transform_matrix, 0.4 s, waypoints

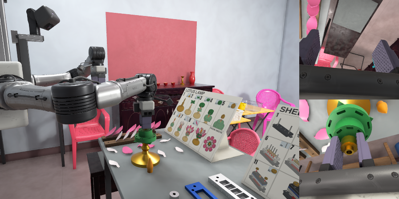R 482 -454 940, -1 0 -100, -36 -93 1, 27. L 448 -18 1077, 0 0 -100, 0 100 0, 94. Base. Camera 66 -1083 1178, 56 81 -17, 82 -57 0
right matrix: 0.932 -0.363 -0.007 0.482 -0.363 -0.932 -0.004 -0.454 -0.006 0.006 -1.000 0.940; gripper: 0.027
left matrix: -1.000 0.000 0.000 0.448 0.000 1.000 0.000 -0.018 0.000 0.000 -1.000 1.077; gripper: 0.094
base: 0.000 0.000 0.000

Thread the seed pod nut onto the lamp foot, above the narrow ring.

right matrix: 0.263 -0.965 -0.005 0.482 -0.965 -0.263 0.000 -0.454 -0.001 0.005 -1.000 0.939; gripper: 0.000
